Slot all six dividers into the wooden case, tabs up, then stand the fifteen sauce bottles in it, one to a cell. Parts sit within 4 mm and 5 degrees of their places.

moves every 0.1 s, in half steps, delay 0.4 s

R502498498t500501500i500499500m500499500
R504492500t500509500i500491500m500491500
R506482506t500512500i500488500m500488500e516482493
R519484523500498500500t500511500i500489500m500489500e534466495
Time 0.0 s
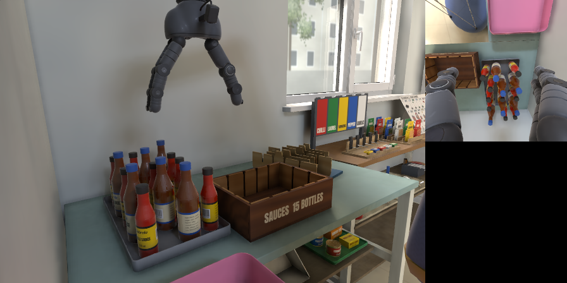C512 R492508381501600500410501457152t500408677i515590678m485590678e590403431

R536494545t500509499i500490499m500490499e549472516
R551508568500496500500t500507500i500489500m500489500e558492546
R559518584500496500500t500506500i500489500m500489500e563506566
R563524588500496500500t500506500i500489500m500489500e565510568
R563524588500496500500t500507500i500489500m500489500e566508564
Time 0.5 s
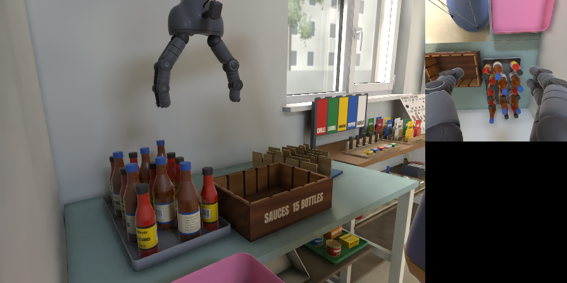C512 R496506386501600500410501456132t500422677i515576679m485576679e596398431

R563524586502494500500t500507500i500489500m500489500e566510558
R563522584502494500500t500508500i500489500m500489500e568512555
R563524586t500508500i500488500m500488500e568514551
R563524588500496498500t500509500i500488500m500488500e568512547
R561524586500494498500t500509500i500488500m500488500e566512544
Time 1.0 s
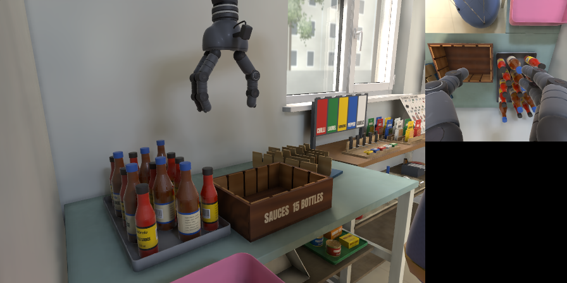C512 R512512409500600500412500452105t500432677i515559678m485559678e614400448

R561524586502494500500t500509500i500488500m500488500e568514541
R561524586502496500500t500509500i500488500m500488500e567516537
R561524586502496500500t500510500i500488500m500488500e565516536
R561524588502496498500t500511500i500487500m500487500e563516534
R561524588502496498500t500512500i500487500m500487500e563516530
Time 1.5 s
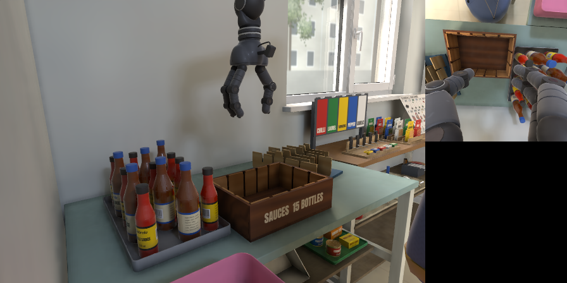C512 R529519433500600499415500448075t500445677i515542678m485542678e633403461

R561524586502496500500t500512500i500487500m500487500e565518528
R561522586502496500500t500513500i500494500m500494500e565520526
R563524586502494500500t500513500i500494500m500494500e561520524
R561524586502494498500t500513500i500496500m500496500e559520522
R561524586502496498500i500499500m500499500e559534530
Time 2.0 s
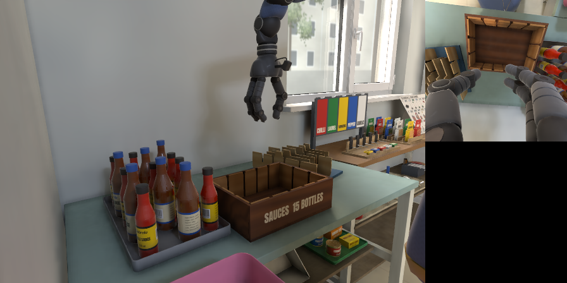C512 R545526456500600500417500445041t500461677i515524679m485524679e651407469

R561524588502496500500t500508498i500492498m500492498
R561524588500496500500t500505500i500499500m500499500
R563522588502496500500t500507497i500495498m500495498
R563524584502494498500t500512496i500492497m500492497e546520512
R561524586502494498500t500500501i500502500m500502500e542518510
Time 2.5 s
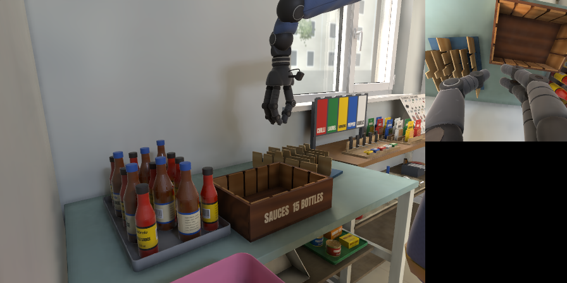C512 R562533480500600500419499441018t500477677i515518678m485518678e668415476

R559522586502496500500t500497502e540520510
R561524586502496500500i500506502m500506502
R561526584502496500500
R557528580502496500500
R546536564502496498500e518526511
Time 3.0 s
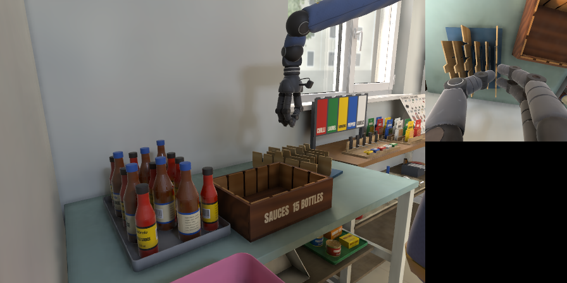C512 R578540504500600499422499437009t500483676i515515677m485515677e681420479

R530546541e509534518
R513542518e507540520
R504530506
R500516498502500500500
R498506496
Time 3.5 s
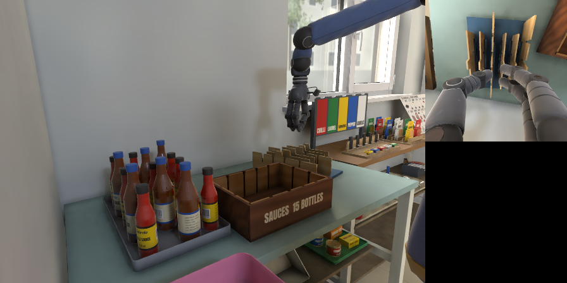C512 R592550523500600499424499435013t500481677i515517678m485517678e688427483

hold
R500498498
hold
hold
hold
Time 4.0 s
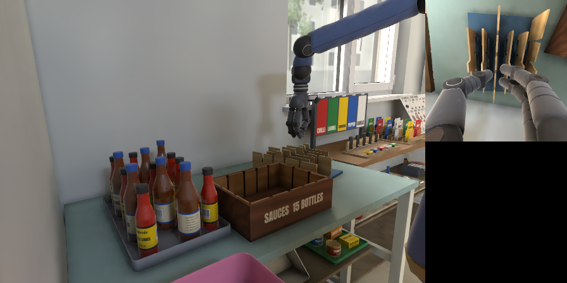C512 R592555524500600500424500434013t500481677i515517678m485517678e689431485

hold
R498496496
R498494494
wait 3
R498506498
R500518496
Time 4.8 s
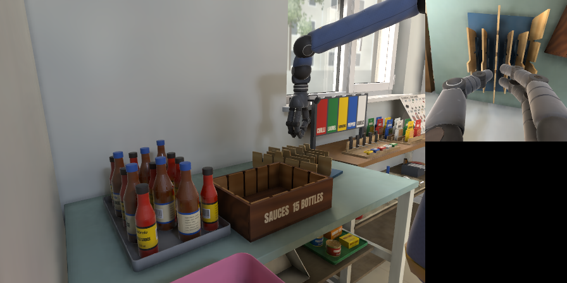C512 R592554523500600500424500435013t500481677i515517678m485517678e689431485

R502536496
R504548496500498500500e505546522
R504550496e509560526
R502542498e507552522
R500530498e500530512
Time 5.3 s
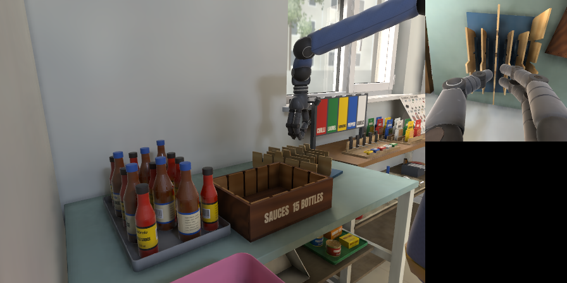C512 R592558523500600500424500435013t500481677i515517678m485517678e689434486

R498516496t500504500i500496500m500496500e498514506
R498506494t500505500e498510504
R498502494t500505500i500495500m500495500
R498500496t500505500i500495500m500495500
Rt500505500i500495500m500495500
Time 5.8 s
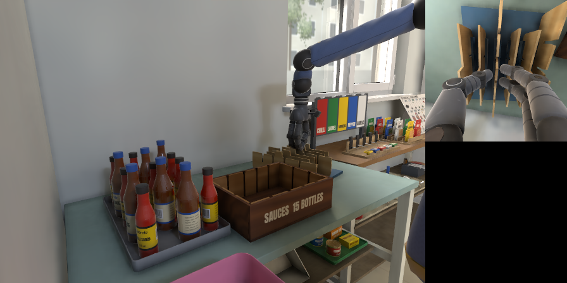C512 R593569523500600500425500434012t500482677i515517678m485517678e689443490

Rt500501500i500499500m500495500
Rt500509496i500493497m500493497
R498496498t500519490i500486493m500486493
R498484498t500527484i500480489m500480489
R500466498t500526485i500480490m500481490
R500438496t500526486m500480490
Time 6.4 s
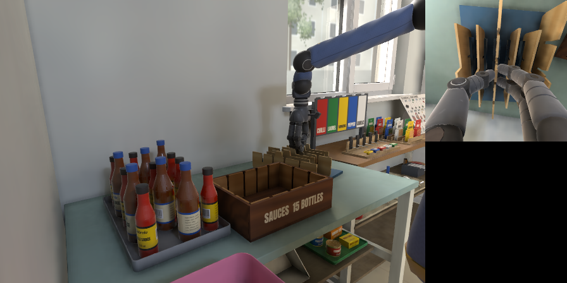C512 R593569523500600500425500434002t500487677i515512678m485511679e689443490

R500414496
R498398496e503452478
R496396494500498500500e499448476
R485410481500490500500e493454478
R477434465500482498500
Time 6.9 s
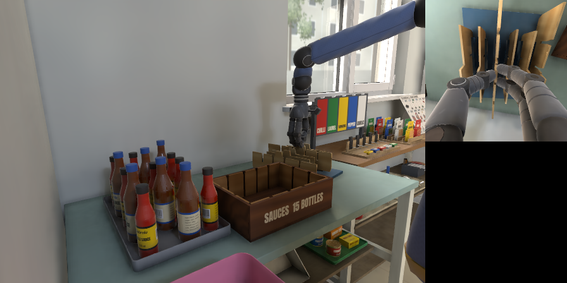C512 R593558523500600500425500434000t500489676i515510677m485510677e691438488

R462462447498474498500
R452480436498466500500
R447492428498462500500e468486497
R447492426498462502500e466484495
R447492426498462502500
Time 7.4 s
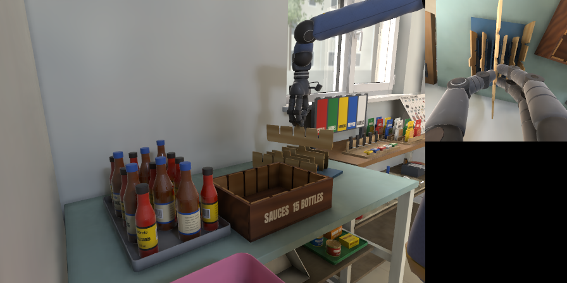C512 R588539516500600500434500425000t500489676i515510677m485510677e689426482

R447492426498462502500
R447492428498462502500
R447494428498462502500e458490496
R449494428496462502500e458490496
R447492426496462502500e456490496
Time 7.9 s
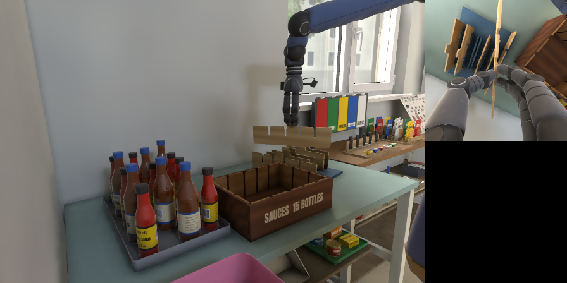C512 R576538500499600499460498408000t500489676i515510677m485510677e680422481

R447492428498462502500e456490494
R447494428498464504500e456492494
R447492426498462504500
R447492428498462504500
R447494428498462502500
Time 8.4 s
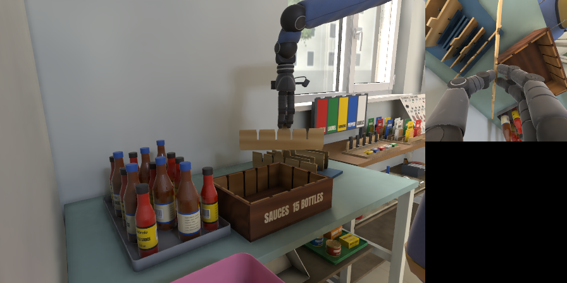C512 R562537481499600496494496400000t500489676i515510677m485510677e667418478

R447494428498462504500e448492488
R449494428498464504500e451490486
R451498432498466504500
R462512445498472502500
R475526465500482502500
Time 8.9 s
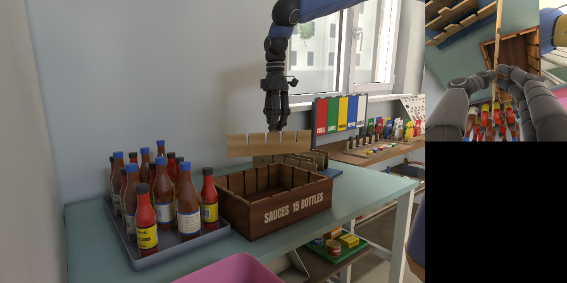C512 R548535462498600495529495404000t500489676i515510677m485510677e654415475

R487528482500492502500
R494520492
R498510496
R500504496
hold
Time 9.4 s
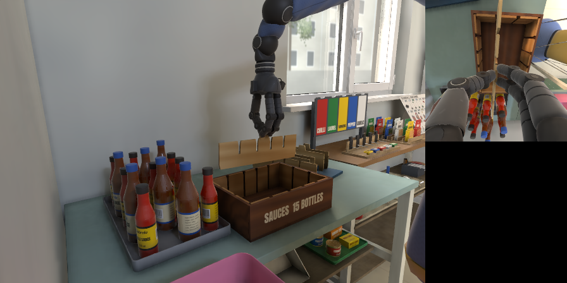C512 R539539449498600494551496414000t500489676i515510677m485510677e643415474

R500498498500498500500
hold
hold
hold
hold
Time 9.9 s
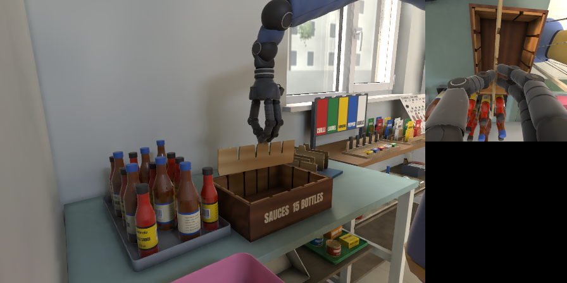C512 R538542448497600493551496414000t500489676i515510677m485510677e643417474

R502506498498500502500
R506516498
R506518500498500500500
R500516498
R498516496
R498516496e496510504
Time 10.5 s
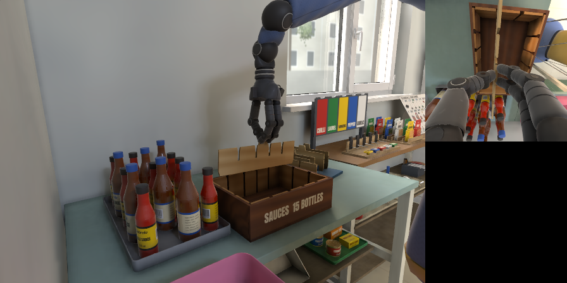C512 R539543448497600492552495415000t500489676i515510677m485510677e644418476

R500518498e496510504
R500518498e496512508
R504518500e498516510
R506518500e502516510
R504520500e498516508
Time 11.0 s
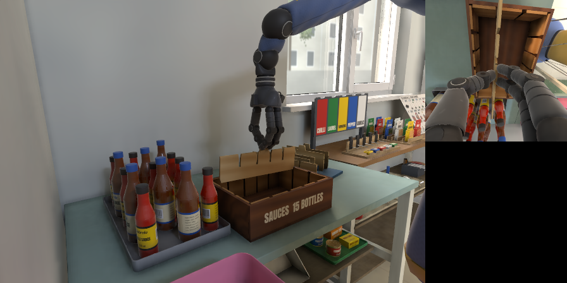C512 R539549449497600492552494415000t500489676i515510677m485510677e642421477

R498522498
R494528494504500496500
R492536492506500492500
R490544492506500492500
R494550494
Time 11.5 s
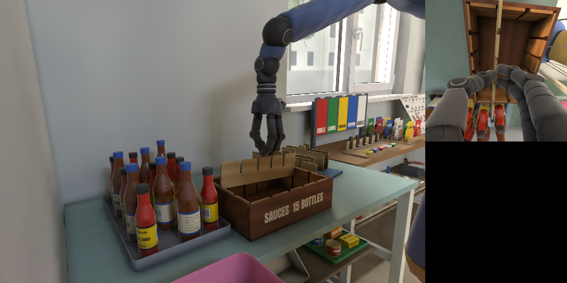C512 R540554449497600492552494415000t500489676i515510677m485510677e641424479

R498548496e478528509
R500540498
R500528498
R498520498t500519490i500486494m500484492
Rt500507497i500495498m500494498
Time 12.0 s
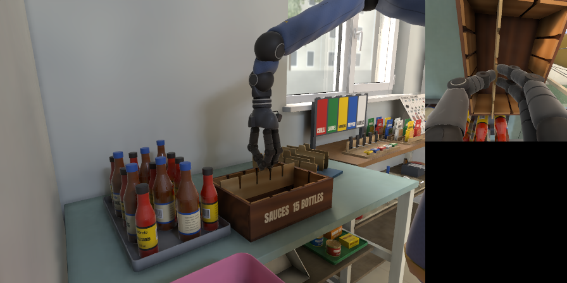C512 R539566448502600494552494415000t500489676i515510677m485510677e632430479

Rt500499500i500501500m500501500
Rt500498500i500502500m500502500
Rt500497500i500503500m500503500
Rt500496500i500504500m500504500
hold
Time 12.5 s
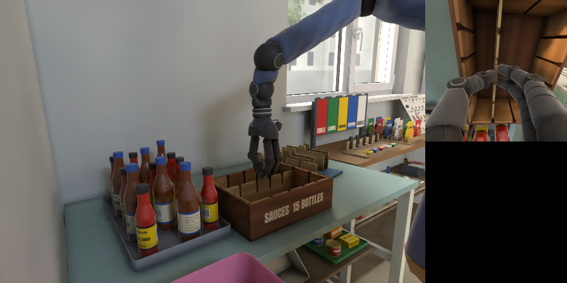C512 R539571448501600495552495415001t500488676i515511677m485511678e630432480

R500496496t500497500m500503500
Ri500502500m500502500
R500486498t500498500
R500472498m500501500
R502450504500494500500
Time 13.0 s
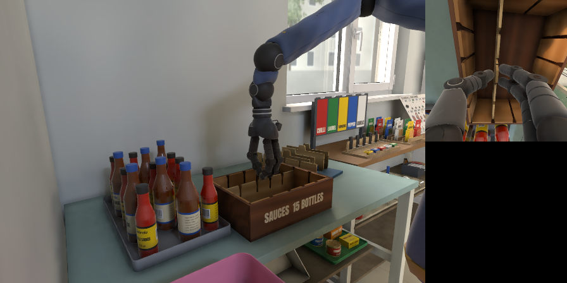C512 R539571448501600495552495415010t500483676i515516677m485516678e630432480

R506434512500488500500
R513438524502478500500e529456485
R517454535502468500500e530462487
R520474543500462502500e530476493
R520488545500460502500
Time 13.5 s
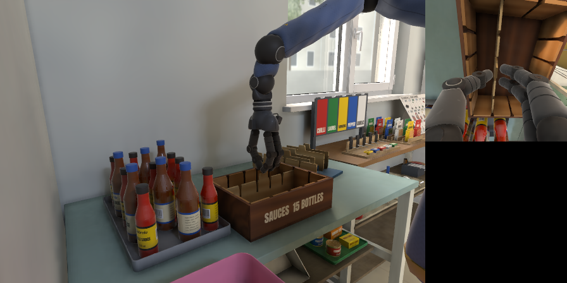C512 R539562450501600495555495417013t500481676i515517677m485517678e634427478

R522496545502460502500
R522496543502460502500
R522496541502462502500
R522496543502462500500
R522498543502462500500
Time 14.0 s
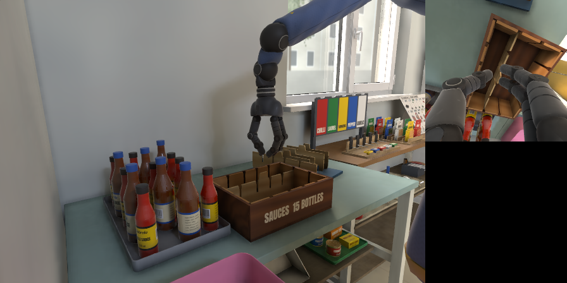C512 R545556461501600496580497440013t500481676i515517677m485517678e642420476

R520496543502460502500e518488495
R522496543502460502500
R522496543502462502500
R522496543502462502500
R522496543502462500500e525518515
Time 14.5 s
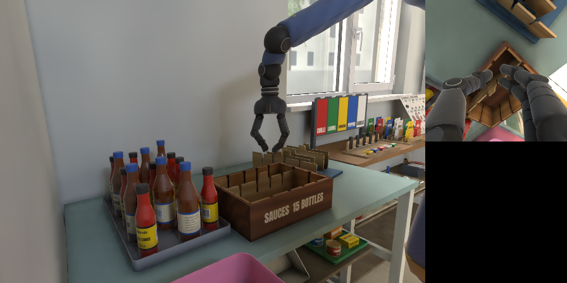C512 R550556473501600497596498472013t500481676i515517677m485517678e648417476

R522496543502460500500e525522519
R522498545502460500500e527524519
R520496543502460502500e529526521
R520498541502462500500e527522517
R522496543502462500500e518512509
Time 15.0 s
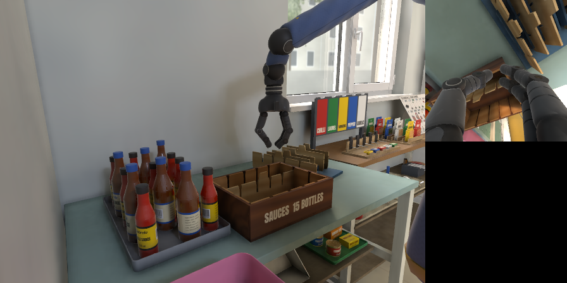C512 R556555485501600498600499507013t500481676i515517677m485517678e654418477

R522496543502462500500e523520513
R522496543502460500500e525522515
R522500543502460500500e523526517
R518512539504466500500e519536521
R515526531502472500500e513538522
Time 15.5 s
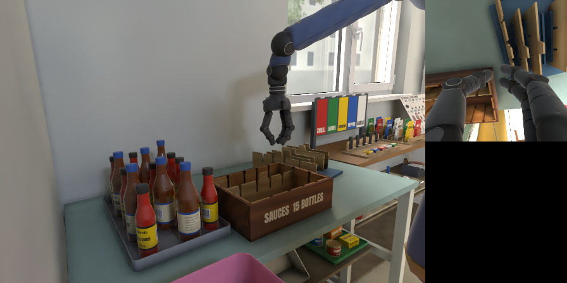C512 R562555497500600499591500541013t500481676i515517677m485517678e661422480

R511528520502482500500e505528516
R504522508502492500500
R500514498
R498506496
hold
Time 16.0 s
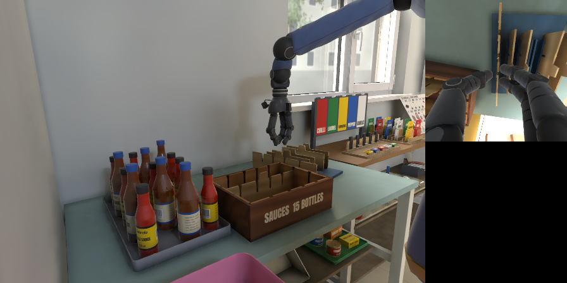C512 R567559507500600500576500565013t500481676i515517677m485517678e666429485

hold
R498506498
R498516498
R496528498
R496532498
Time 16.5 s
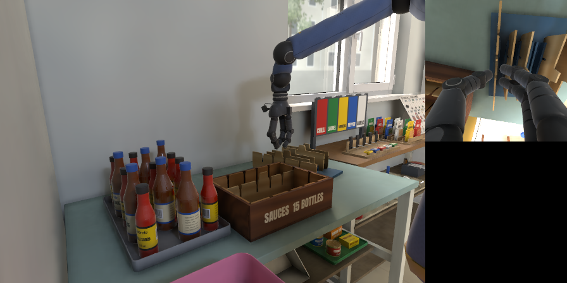C512 R567562508500600500575500566013t500481676i515517677m485517678e665430485

R498526496
R500516496t500503500i500497500m500496500
R502506498m500495500
R502502500t500504500i500496500
Rt500504500i500496500m500495500
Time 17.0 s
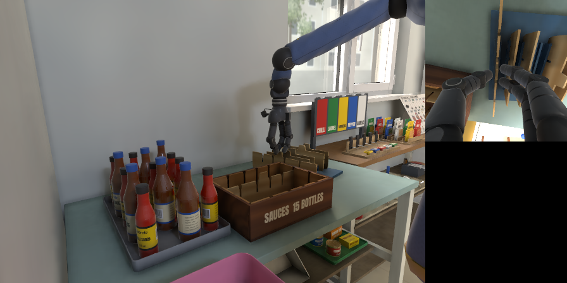C512 R566569508500600500575500566013t500481676i515517677m485517678e663434487

Rm500495500
Rt500504500i500496500m500495500
Rt500499501i500496501m500501500
hold
R500486498t500509496i500494497m500491496
